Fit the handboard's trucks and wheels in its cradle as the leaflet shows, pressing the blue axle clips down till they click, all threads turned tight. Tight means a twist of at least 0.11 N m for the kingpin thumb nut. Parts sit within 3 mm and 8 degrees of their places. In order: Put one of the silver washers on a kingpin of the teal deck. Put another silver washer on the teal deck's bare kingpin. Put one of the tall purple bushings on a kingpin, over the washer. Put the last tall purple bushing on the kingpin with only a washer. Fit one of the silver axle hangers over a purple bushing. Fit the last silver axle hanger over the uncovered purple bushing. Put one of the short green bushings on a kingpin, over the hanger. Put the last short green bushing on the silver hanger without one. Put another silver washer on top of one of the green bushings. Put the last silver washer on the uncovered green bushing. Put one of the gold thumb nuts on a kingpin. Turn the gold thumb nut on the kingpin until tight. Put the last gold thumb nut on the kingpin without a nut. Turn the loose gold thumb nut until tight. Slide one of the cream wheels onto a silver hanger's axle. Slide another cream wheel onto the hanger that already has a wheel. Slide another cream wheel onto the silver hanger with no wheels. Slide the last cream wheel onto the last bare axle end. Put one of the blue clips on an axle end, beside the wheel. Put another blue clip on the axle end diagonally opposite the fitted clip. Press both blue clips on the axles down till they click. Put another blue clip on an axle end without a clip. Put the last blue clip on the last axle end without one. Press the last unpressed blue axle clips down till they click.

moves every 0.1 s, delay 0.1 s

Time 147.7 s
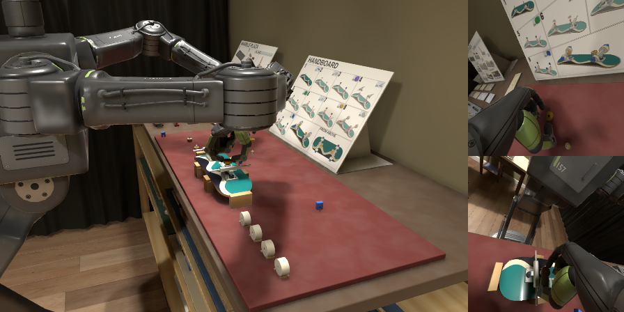C522 R497590459499600499403499523006t517532605i518563606m507544569r490540561l479540555e505534386 L512601547500600499452499412016t517475606i517431608m506457574r490460566l479461560e435524554

R500500498500551499500t501503500i501496500m500500497r500501498l500500498e495495454 Le501500499
R500500497500555500500t501504499m500500497r500501498
R500500497501554500500t501505499i501495499l500501498e490484459
R499500497501547500500t501506498i500494498m500501498r500501498
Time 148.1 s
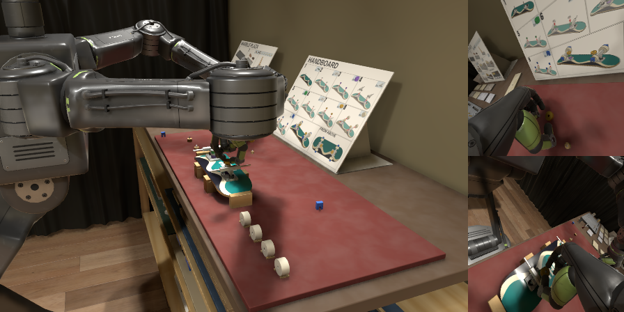C522 R497590459499600499446501584005t517533606i518563607m507544566r490541559l479541553e502530368 L512601546500600499452499412016t517475606i517431608m506457574r490460566l479461560e435524554

R499500498501539500500m500501498e492476483
R499501498500535500500i501493497m500501498r500501498l500501499
R499501498500533500500
R498501498500532500500e497487498
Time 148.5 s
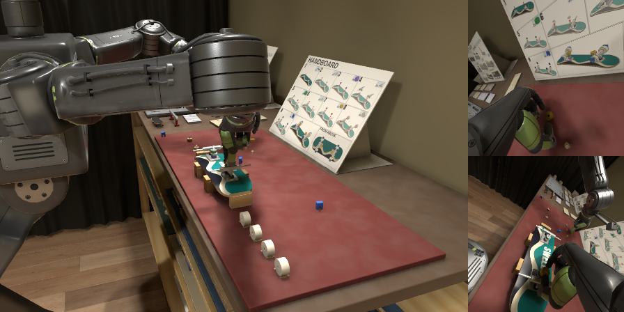C522 R497590458499600499497501600006t517533606i518563607m507545564r490542557l478542552e499520362 L512601546500600499452499412016t517475606i517431608m506457574r490460566l479461560e435524554

R498501498500531500500m500500499r499501499l500500499e500505498
R498501499500532500500e503516500
R499501499500536500500
R499501499500540500500
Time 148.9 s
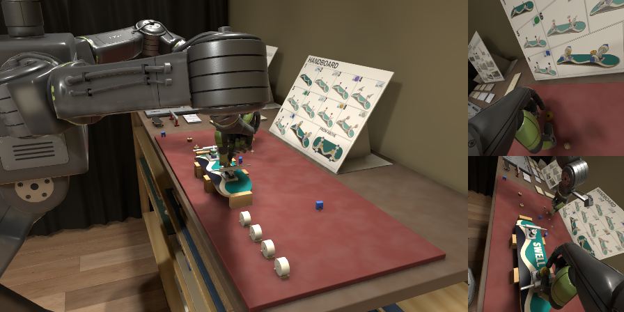C522 R497590458498600500544501590006t517532606i518563607m507545563r490543556l478542551e500523363 L512601546500600499452499412016t517475606i517431608m506457574r490460566l479461560e435524554

R498501499499544499500
R498501499499550499500e511502545
R498501500499555500500
R498501500499557500500e507505561
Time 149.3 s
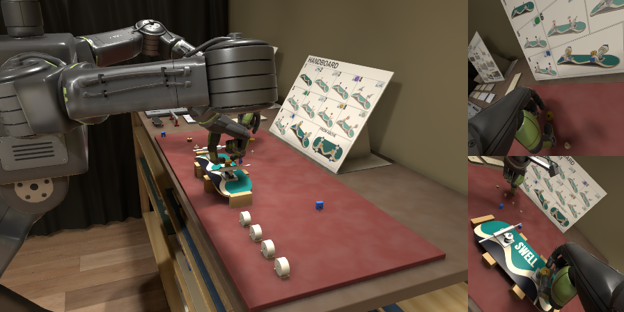C522 R497590458498600500596502529006t517532606i518562607m507545563r490543556l478542551e504524379 L512601546500600499452499412016t517475606i517431608m506457574r490460566l479461560e435524554

R498501500499558499500e502498562
R498501500499557499500e495482559
R499501500498557500500e491481553
R499501500498557500500e487478547
